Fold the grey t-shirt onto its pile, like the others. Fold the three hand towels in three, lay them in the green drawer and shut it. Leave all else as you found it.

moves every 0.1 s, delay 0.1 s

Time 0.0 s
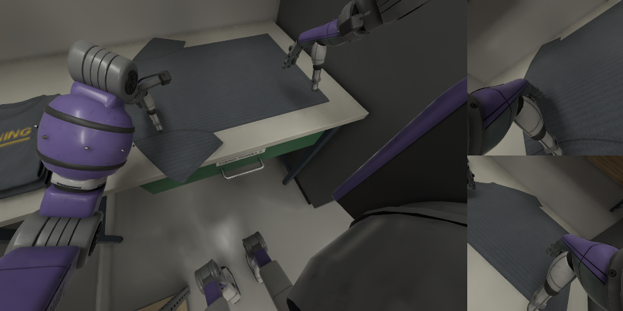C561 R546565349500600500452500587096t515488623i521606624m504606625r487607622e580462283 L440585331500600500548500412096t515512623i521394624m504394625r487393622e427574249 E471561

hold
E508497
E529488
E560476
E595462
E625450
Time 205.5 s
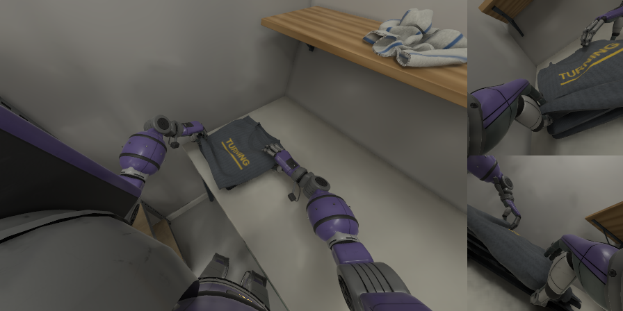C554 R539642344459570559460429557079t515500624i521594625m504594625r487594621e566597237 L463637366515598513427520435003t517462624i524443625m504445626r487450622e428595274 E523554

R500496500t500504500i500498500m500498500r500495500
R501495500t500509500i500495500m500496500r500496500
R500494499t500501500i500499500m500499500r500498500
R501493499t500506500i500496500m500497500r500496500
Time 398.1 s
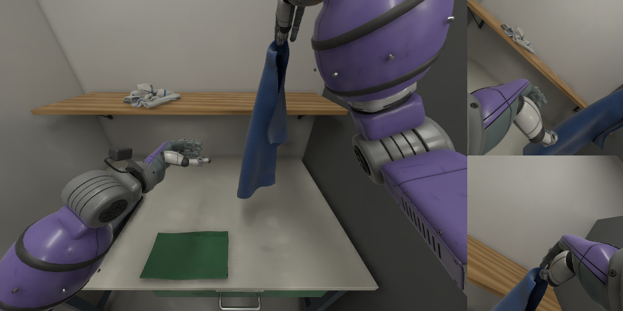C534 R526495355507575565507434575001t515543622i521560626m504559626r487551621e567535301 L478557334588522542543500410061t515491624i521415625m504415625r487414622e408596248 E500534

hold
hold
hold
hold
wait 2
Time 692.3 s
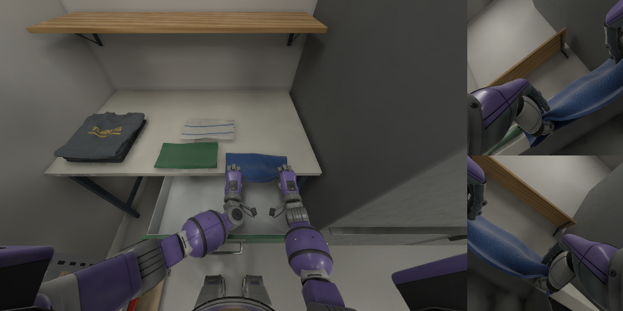C551 R552653342500566575500425566022t515527625i521563626m504564626r487562622e548606225 L503653343500566575500575434021t515472624i521436626m504436626r487437622e449603252 E500552

Rt501512497i500490497m500496498r500494499 Lt500495499i500503499m500502499r500503500
Rt502521493i500484495m500493497r500492500 Lt501484496i500509497m500505498r500506500
Rt502520493m500492497 Lt502476492i499514495m500508497r500506500
R500500501t501519494i499485495 Lt503474490i499516495m500509497
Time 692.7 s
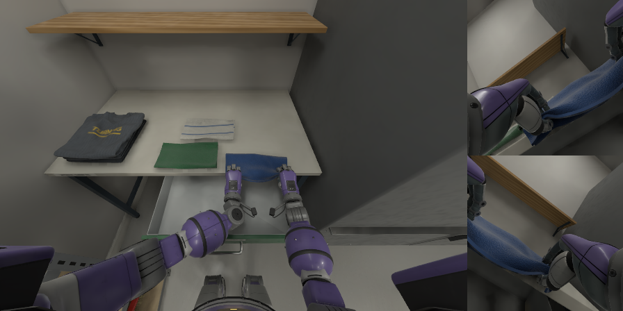C551 R552652342500566575500425566013t516532624i522560626m504561625r487557622e548606225 L503652343500566575500575434012t515467624i521439625m504439625r487441622e449603252 E500552

Rt502521492i498484494m501493497 Lt503475489i499516494
Rt502524490i498483493m501493497 Lt503475489i500517494m501509497r500503499
Rt503527489i499481493m501492497r500497499 Lt503474488m501509496r500504499
Rt503528488i499480492 Li499518493m501510496
Rt503528488i499479492m500491497 Lt503473488m500510496
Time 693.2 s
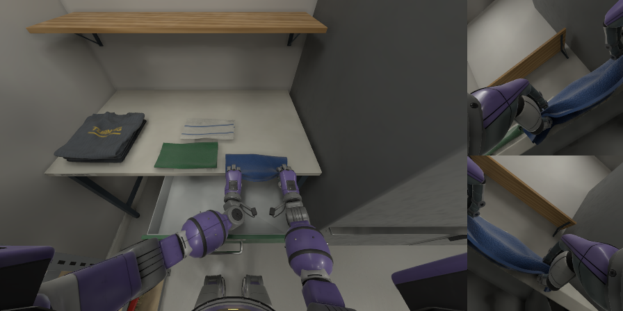C551 R552652343500566575500425566011t516534624i521559626m504559625r487555622e548606225 L503652343500566575500575434008t516464623i522441625m505441625r487443622e449603252 E500552

Rt503529487m500491496r501497499 Li498518493r501504499
hold
Rt503530487i499478491m501490496r501497499 Li499519493m500510496
hold
Rr500497499 Lt503472488
Rr500496499 L500501501i498519492m501511495r500504499
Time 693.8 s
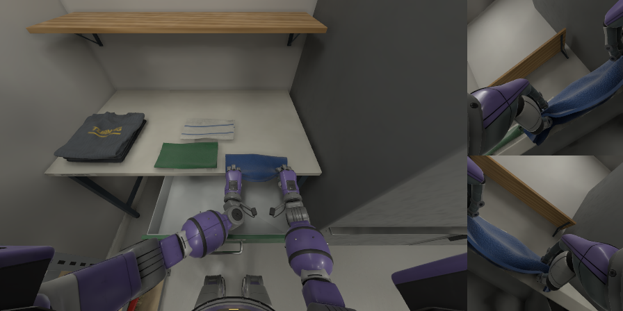C551 R553652343500566575500425566010t517533624i525557626m504558625r487554622e548606225 L503652343500566575500575434008t516464623i522441626m504441625r487444622e449603252 E500552

Rt502531487
R500499500i493481492 L500499501t503471487
R501489499497500500500 L500489500497500500500
R502478497494500499500i495479491m500490495 L499477498494500500500
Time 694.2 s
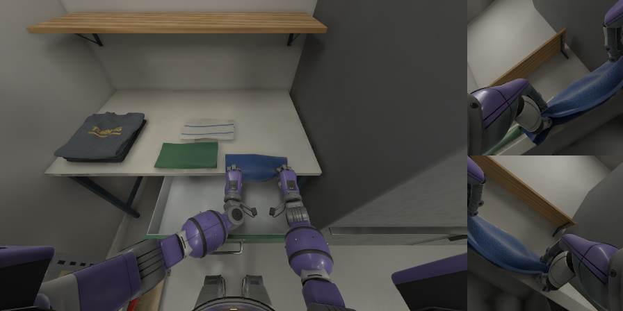C551 R552652342500566575500425566009t516533624i524557626m504558625r487553622e548606225 L503652343500566575500575434008t514464623i519441626m504442625r487445623e449603252 E500552

R501470495493500500500t505531487i502478491m500490496 L499470495493500500500i501520492
R500468492493500500500 L499468492493500500500e482501491
R500468488492500500500r501497499 L499468488492500500500
R500468485490500500500t506533486m501490496 L498467486490500500500r500503499
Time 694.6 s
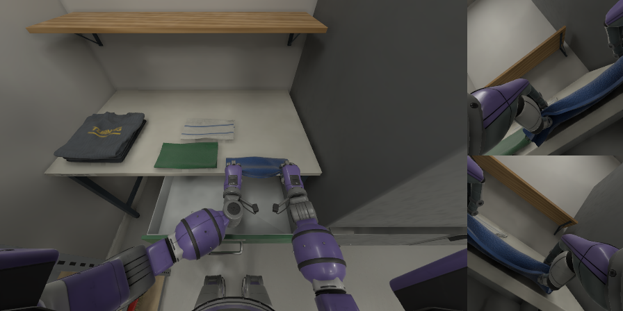C551 R553641340500572569500431572009t513533624i516556626m504557625r487552622e555605218 L503642340500572569499569428007t516464623i522441626m504442625r487446622e442603248 E500552

R499472484490500500500 L498472484490500500500
R496478483490500500500i503479492e518494490 L495478484490500500500
R487488485491500500500r500497500 L486488485491500500500
R476496489492500500500t505535485 L474496489492500500500
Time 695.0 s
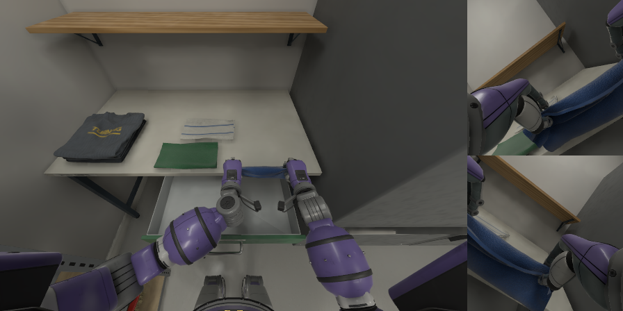C551 R552630333501581559500441581009t514532625i518555626m504556625r487551622e566603212 L502630333501581558499558419007t516464624i522442626m504443625r487447622e437603244 E500552

R465502493492500500500i496480491m501490496e486504504 L465503493493500500500e469492495
R460503496493500500500r500497499e489504509 L461504496493500500500t503470487m500510496e465489496
R461506499495500500500t503537485e491504511 L460506499e467488496
R464510501i497479491m500491496e492504512 L464510501497499500500e472489495
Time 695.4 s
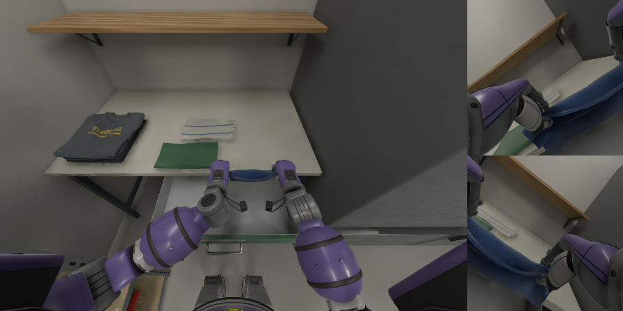C551 R540630329501587549500451587009t516531625i522554626m505554625r487549622e562604213 L489630330501587549499549413007t516465624i522442626m504443625r487448622e426601242 E500552

R467514503498500500500e493503514 L467514503t503469486i498520492m501510496r501502500
R470517505t504537484e494503515 L469517505
R476518506i497479490m500490495e496502515 L475519505499500501500r501503500
R483520505499500501500t503538483e499502513 L482521505i492516493m501511495
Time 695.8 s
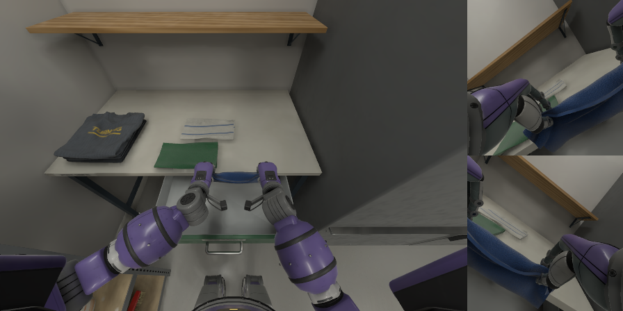C551 R526635331501588547500453588009t516530626i523553626m504554625r487549622e558605218 L475635331501588547500547412005t516465624i528445625m504444625r487448622e415596240 E500552

R490519505499500501500e503501513 L490519505499500500500t503468486
R496521503498500500500e507500513 L495520504498500500500r500502499
R499521504498500500500e509500514 L498520505i494518492
R500522504498500500500i499478491e509499514 L499521505498500500500i495519492r500502499
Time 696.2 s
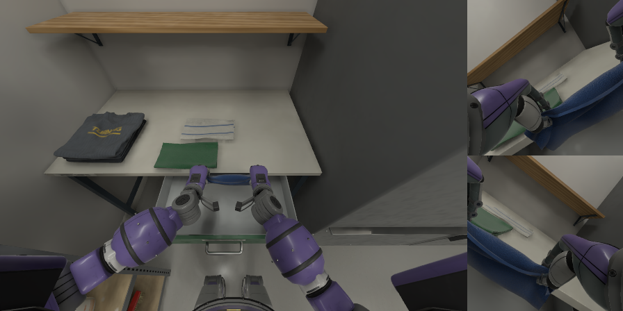C551 R521643332500589546501454589008t515531626i520554626m503554625r487548622e558606223 L470644333500589545500545411005t515464624i524444626m504444625r488449622e414596239 E500552

R501524504498500500500e508499514 L499524504i497520491
R502522505i499478490e506499513 L498522504t507469486
R502516502t504539484i498478490e504500509 L499516501
R502506501499500500500e503500504
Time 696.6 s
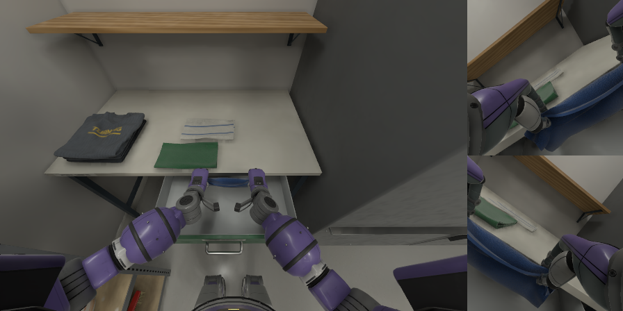C551 R520653334500590544501456590008t515530626i521553626m504554625r487548622e561605229 L470653334501590544499544410005t511464624i516443626m504444626r487450622e418597241 E500552

Rt504539483
Rm501490495
hold
hold
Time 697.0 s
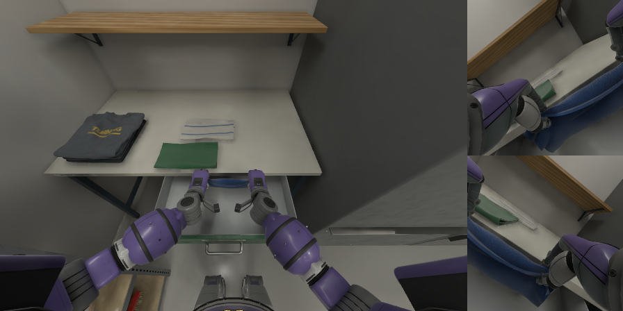C551 R520654334500590544501456590008t515531626i521553627m504554625r487548622e561605230 L470654334501590544499544410005t512464624i517443626m504444626r487450622e418598240 E500552

hold
hold
hold
hold
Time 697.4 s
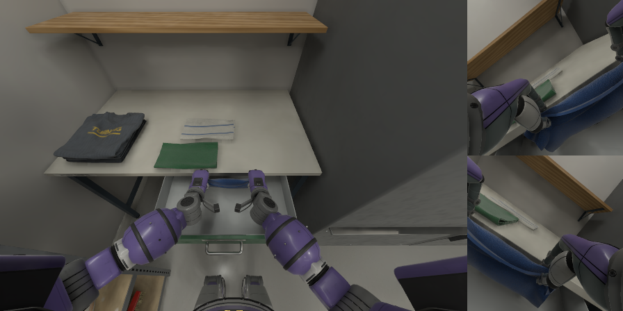C551 R520654334500590544501456590008t515531626i521553626m504554625r487548622e561605230 L470654334501590544499544410005t512464624i517443626m504444626r487450622e418598240 E500552

hold
hold
hold
hold
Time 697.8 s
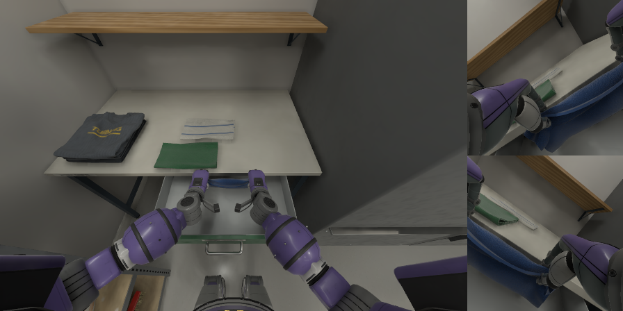C551 R520654334500590544501456590008t515531626i521553626m504554625r487548622e561605230 L470654334501590544499544410005t512464624i517443626m504444626r487450622e418598240 E500552

hold
hold
hold
hold
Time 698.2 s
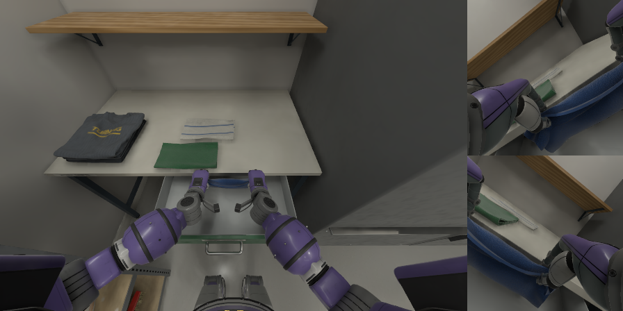C551 R520654334500590544501456590008t515531626i521553626m504554625r487548622e561605230 L470654334501590544499544410005t512464624i517443626m504444626r487450622e418598240 E500552

hold
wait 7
R501504495499500499500 L500505495498500500500
R500509489498500499500 L500509490
R500512485497500500500 L500512486498499501500
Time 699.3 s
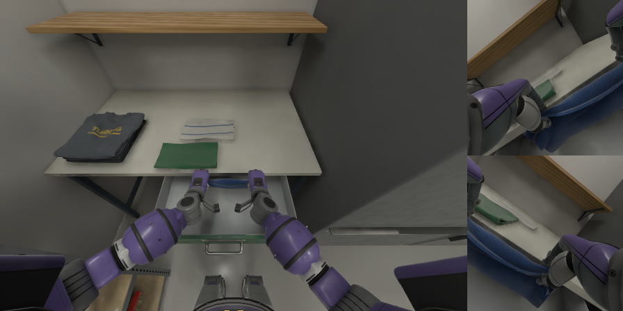C551 R520655334500590544500456590008t515531626i521553626m504554625r487548622e561605229 L470655334501590543499543410005t512464624i517443626m504444626r487450622e418598240 E500552

R500512486 L500512485498499501500
R500512486498500500500 L501512485497500500500
R500512485497500500500 L500512485497500500500
R500512484496500500500 L500512485497500500500
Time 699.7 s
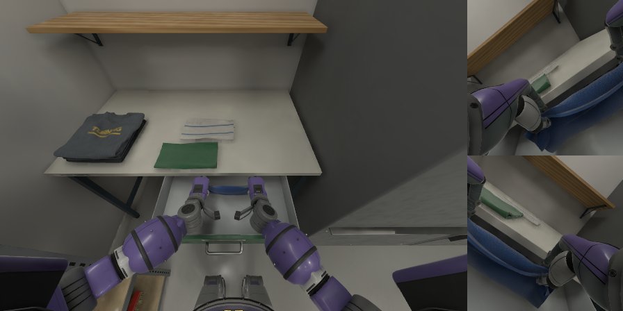C551 R520660328500591541500459591008t515530626i521553626m504554625r487548622e560605225 L470660328500592540499540408005t512464624i517443626m504444626r487450622e419599237 E500552

R500512485 L500512485497500500500
R500507491 L500507491
R501503496499500500500
hold
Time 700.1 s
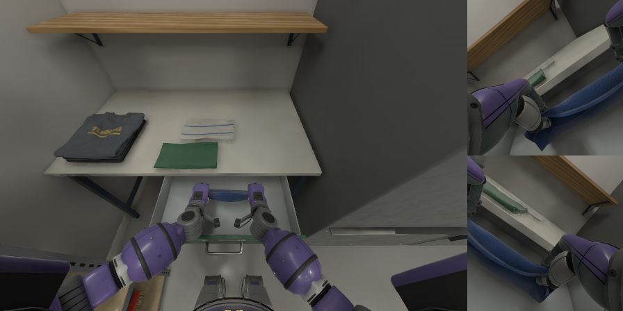C551 R520664322500592538500462592008t515530626i521553626m504554625r487548622e560605222 L470664322500593537499537407005t512464624i517443626m504444626r487450622e419599234 E500552

hold
L500500499
R500500500
R500503497498500499500 L500503497498500500500
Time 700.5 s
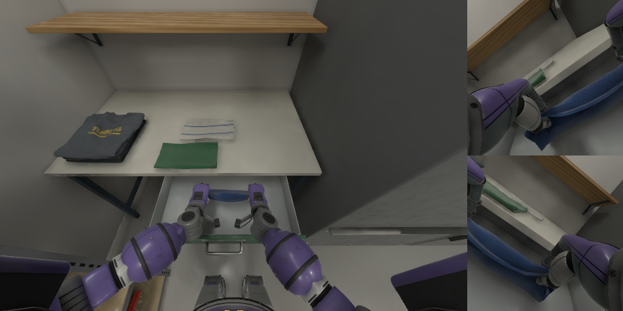C551 R520664322500593538500462593008t515530626i521553626m504554625r487548622e560605222 L470664322500593537499537407005t512464624i517443626m504444626r487450622e419599234 E500552

R500508492496500499500 L499508492496500500500
R500512488495500500500 L499512488495499500500
R500514486494500500500 L500514486495499500500
R500511489495500500500 L500511489496500500500
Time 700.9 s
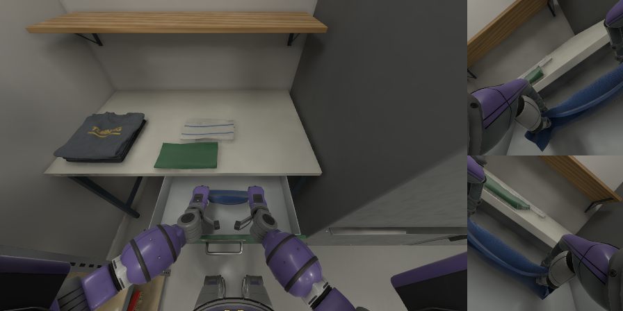C551 R520667319500594534500466594008t515530626i521553626m504554625r487548622e561605221 L470667319500594533499533406005t512465624i517444626m504444625r487450622e419599233 E500552

R500506494
hold
hold
hold
hold
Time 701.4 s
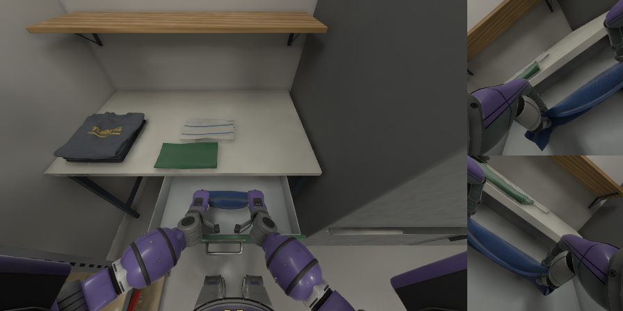C551 R520670316500595530500470595008t515530626i521553626m504553625r487548622e561605220 L470670316500595530499530405005t512465624i517444625m504444625r487450622e419599232 E500552

hold
L500499499
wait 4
R500500499499500500500t504537485i498480491m501491496r501500500 L500500499499500500500t506470487i503519492r500501500
R500500498t502526492i499489495m501495498r501503500 L500500498498500500500t505481494i503512496m500505498r500497500
R500500497498500500500t500509497i500502498m500504500r500511501 L500500498t503496499i502500499m500498499r500493500
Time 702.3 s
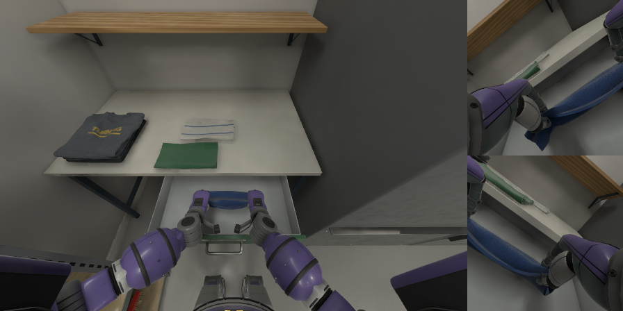C551 R520670316500595530500470595008t515530626i521553626m504553625r487548622e561605220 L470670316500596530499530404006t513465624i518444626m504444625r487450622e419599232 E500552

Rt500508498i500504500m500502500r500507500 L500500498499500500500t501499500i499498500m500498500r501494499
R500500498498500500500t500503498i499509499m500507500r500511499 L500500498498500500500t501504499i500494499m500493499r501491499
R500500498t500506498i499501498m500502499r500503499 L500500498t501501499i500499499m500498499r500495500
R500500498498500500500t500501498i499505497m501508499r500507499 L500500498499500500500t501505499i500494499m500493499r500491500
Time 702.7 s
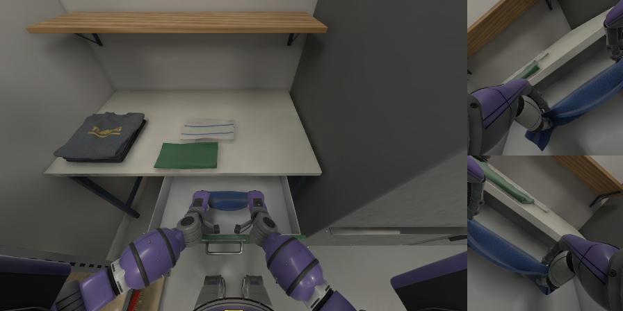C551 R520670315500596528500472596014t515531626i521561627m504559626r487557622e561605220 L470670315500596527499527404012t514467625i521440626m504440626r488443621e418599232 E500552

R500500497t499502498i500501498m500504499r500502500 L500501497499500500500t501503499i500496499m500498500r500496500
R500500498499500500500t499496499i500507499m501509500r500507500 L500500497498500500500t501508499i500491499m500494500r500492500
R500500497499500500500t499496499 L500500498t500504500i500496500m500497500r500496500e497498504
R500500498498500500500t500491499i500509499m500508500r500508500 L499500498499500500500t500506501i500495501m500494500r500493500
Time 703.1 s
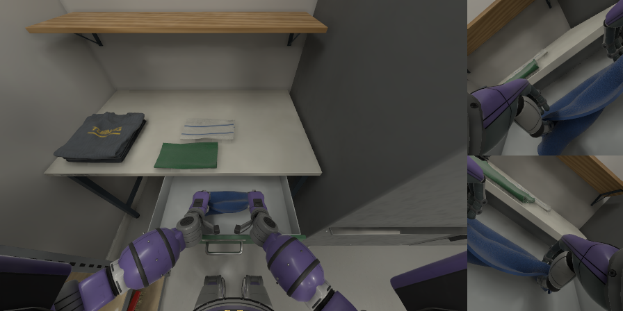C551 R520670314500597526500474597021t515531624i521566624m504566625r487563621e562605220 L470670314500597525499525403022t515472623i521434624m504435625r488435621e418599232 E500552

R500500498t500493500i500504501m500503500 L499500498499500500500i500497501m500495500r500495500
R500500498498500500500t501493501i500504501m499503500r500507500 L500500497498500500500t500505500i500496500m500494500r500494500
R500500497t500494501i500503501m500503500r500506500 L501500498498500500500t500502500i500498500m500497500r500497500
R500500498499500500500t500495501i500503501m500504501r500506500 L501500498t500505500i500495500m500495500r500495500
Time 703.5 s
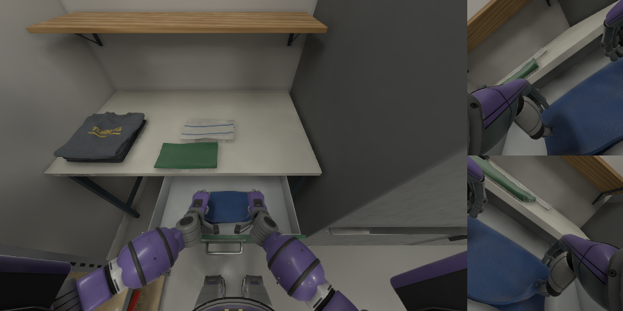C551 R520670313500597524500476597037t515522623i521574625m504573625r487572621e562605220 L470670313500597524499524403034t515478624i521428625m504428625r488428622e417598233 E500552

R500501498499500500500m500503500r500503500 L500500498499500500500t500503500i500497500m500497500r500498500
R500500498498500500500t500496500i500504500m500504500r500504500 L500500498498500500500t500506500i500494500m500494500r500494500
R500500498t500498500i500502500m500502500r500502500 L500500498t500502500i500498500m500498500r500498500
R500500498499500500500t500495500i500505500m500505500r500506500 L500500498499500500500t500506500i500494500m500494500r500494500
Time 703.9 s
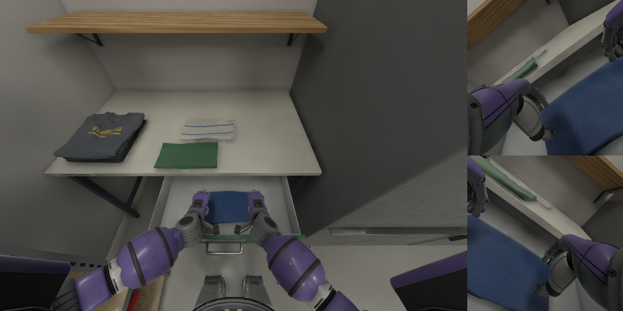C551 R520670312500598522500478598045t515517624i521577626m504577625r487577621e563605220 L470670312500598521499521402043t515482624i521424625m504424625r488423622e417598233 E500552

R500500498499500500500m500504500 L500500497499500500500t500505500
R500500498 L500500499499500500500
hold
hold
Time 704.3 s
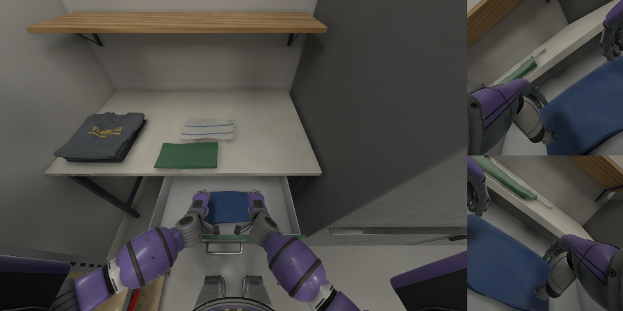C551 R520670311500598520500480598055t514512624i521582626m504582625r487583621e563604220 L470670311500598520499520402055t515488624i521418625m504418625r488418622e416598233 E500552

L500500500
R500497501t501498500i500502500m500502500r500501500 L500497500t500502500i500498500m500498500r500498500
R500485501e508499501 L500485501501500500500
R500472502501500500500e511498500 L499472502r500498500
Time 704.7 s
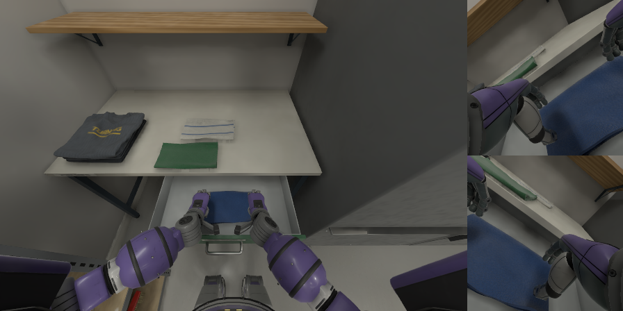C551 R520669311500598520500480598057t515511624i521583626m504583625r487583621e563604220 L470669311500598520499520402057t515489624i521417625m504417625r488417622e416597233 E500552

R500466504502500500500t500497500i500503500m500502500r500503500e510497499 L500466504502500500500t500502500i500498500m500498500r500497500
R499467506503500500500m500502500e507498501 L500467506503500500500t500502500i500498500
R500470508t500496500i500503500m500503500r500504500 L500471507t500503500i500497500m500497500r500497500
R500474510502500500500 L499474510502500500500
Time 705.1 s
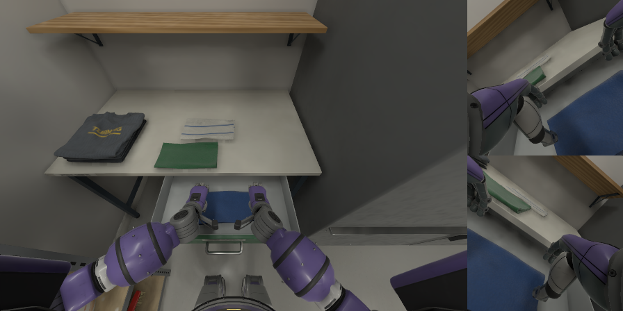C551 R520656313500597523500477597062t515509624i521586626m504585625r487586621e567604220 L470656313501597523499523403062t515491624i521415625m504415625r488414622e412595233 E500552

R497474519503500500500t500495500i500505500m500505500r500504500 L498474519503500500500t500505500i500495500m500495500r500495500
R493477527t500497500i500503500m500503500r500502500 L495477527t500502500i500498500m500498500r500498500
R489479539502500500500t500494500i500506500m500506500r500506500 L490479539502500500500t500506500i500494500m500494500r500494500e496493526
R485481546502500500500t500497500i500502500m500503500r501503500 L486480547502500500500t500502500i500498500m500498500r500499500e496491530
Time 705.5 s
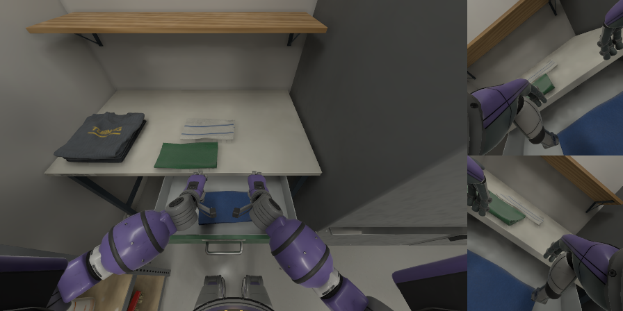C551 R518646322500597526500474597071t515504624i521590626m504589625r487590621e567604225 L469646322500597526499526403069t515495624i521411625m504411625r488410622e410593237 E500552

R481484548503500500500t500493500i500507500m500507500r501507500e480500543 L483484548503500500500t500507500i500493500m500493500r500493500e497491528
R479489542t500497500i500503500m500503500r500502500e488496546 L482490543t500502500i500499500m500498500r500498500e498492523
R478495534502500500500t500495500i500505500m500505500r500505500e494492545 L481496534502500500500t500506500i500494500m500494500r500494500e497492518
R478498529e491492538 L480499529502500500500t500502500i500498500m500498500r500498500
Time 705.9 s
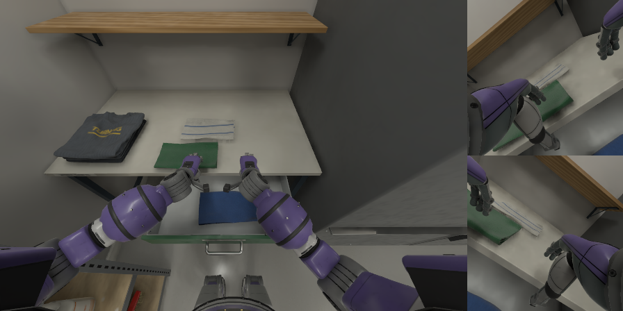C551 R510640340500596529500471596082t515498624i521596626m504595625r488596622e560604242 L462640341500596529499529404080t515501624i521406625m504405625r488405622e409590248 E500552

R476503524502500500500t500496500i500504500m500504500r500504500e481494526 L478503523t500505500i500495500m500495500r500495500
R472506521m500503500r500503500 L476505520501500500500t500502500i500498500m500498500r500498500
R469508517t500497500i500503500m500503500r500503500 L473508518t500504500i500496500m500496500r500496500
R470510514501500501500 L474511514501500500500
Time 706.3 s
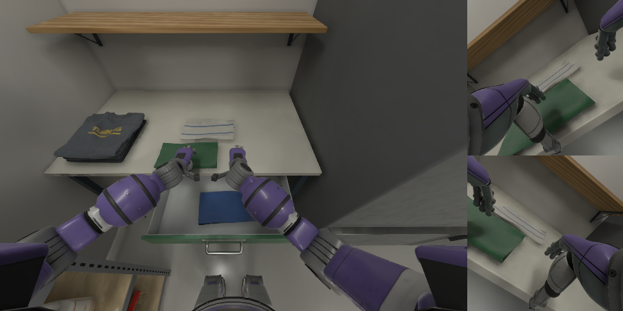C551 R500642350501595531500469595091t515494624i521600626m504599625r488600622e553601255 L453641350500595530499530405089t515505624i521401625m504401625r487401622e407587254 E500552

R480508508 L483508508
L494503503
L500500500
hold
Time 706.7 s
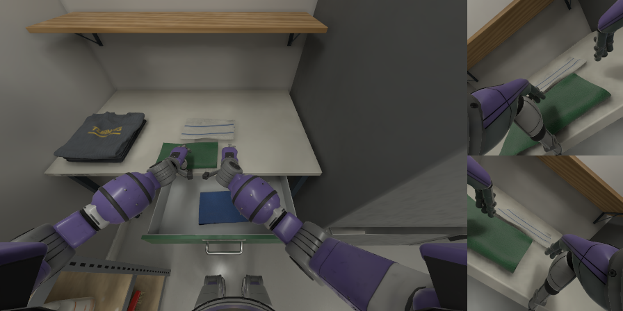C551 R493644353500595532501468595094t515492624i521601626m504601625r488601622e545600259 L447644353500595531499531405094t515507624i521398625m504399625r487399622e406586254 E500552

R500500500
hold
Le503505496
Le511513490
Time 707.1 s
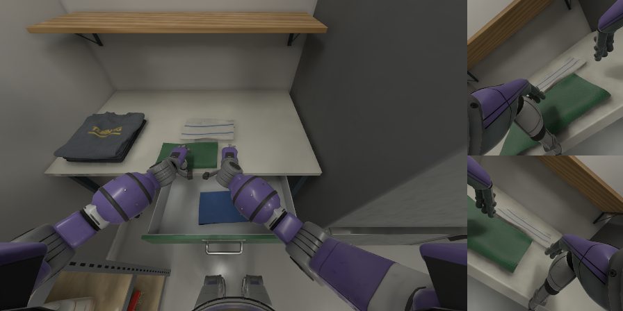C551 R493644353500595532501468595094t515492624i521601626m504601625r488601622e545600259 L447644353500595531499531405094t515507624i521398625m504399625r487399622e406586254 E500552

L501500500e518518485
Le521519484
Le524520484
Le526520485
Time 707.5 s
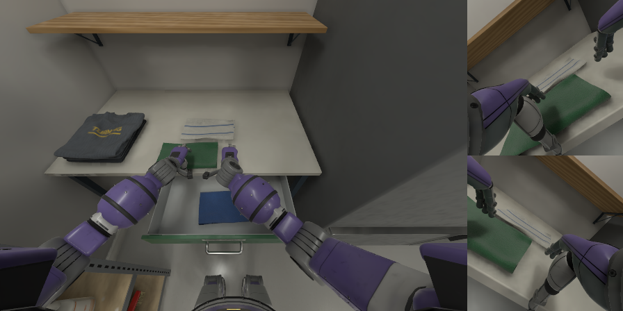C551 R493644353500595532501468595094t515492624i521601626m504601625r488601622e545600259 L447644353500595531499531405094t515507624i521398625m504399625r487398622e412592249 E500552

Le528517486
Le531516488
Le525512491
hold
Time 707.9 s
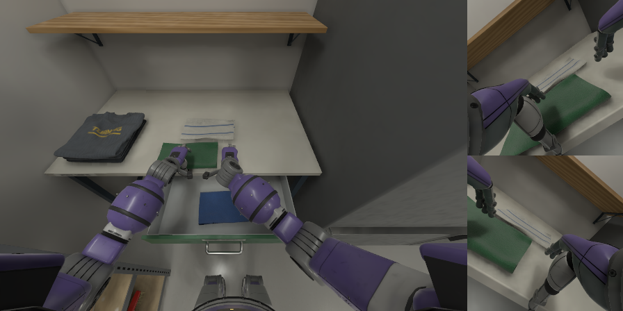C551 R493644353500595532501468595094t515492624i521601626m504601625r488601622e545600259 L447644353501595531499531405094t515507624i521398625m504399625r487398622e423599244 E500552

hold
hold
hold
R486501500i500501500 L483502500i499501500
R471503500t500502500m500499500e481493511 L466503500501500500500t500499500m500501500r500501500
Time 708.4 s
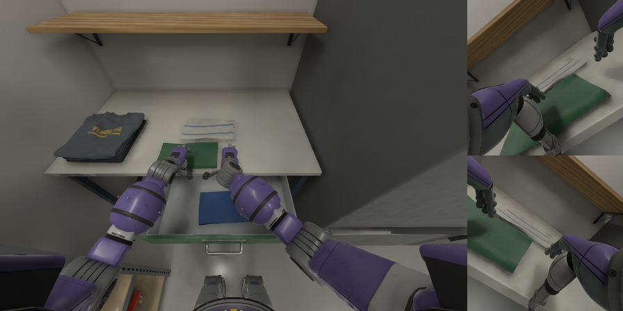C551 R493644353500595532501468595094t515492624i521601626m504601625r488601622e545600259 L447644353500595531499531405094t515507624i521398625m504399625r487398622e426600243 E500552

R464504500t500506501i500499500m500498500e481489518 L458504500
R468505500t500501500i500499500m500499500r500499500e485488520 L461505499
R473505499500500499500t500503501m500499500e485489517 L468505500
R476505499t500498499i500504499e485489515 L472505500i500501500
